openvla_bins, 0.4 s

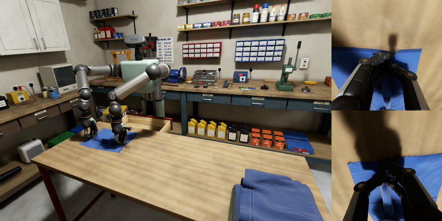R -529 185 1237, 7 92 39, 40 -38 83, 0, tips 0 -8 145, 23 -1 144, 0 10 148, -23 -1 145. L -294 210 1138, 5 92 40, -42 38 -83, 0, tips 0 2 143, 23 4 143, 0 -9 148, -23 6 143. Base. Camera 1463, -5 -93 -37

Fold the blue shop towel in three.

130 102 119 125 129 130 0 128 128 128 128 128 128 128 127 128 128 128 128 126 100 119 125 128 128 0 128 128 128 128 128 128 128 128 128 128 128 128 128 128 128
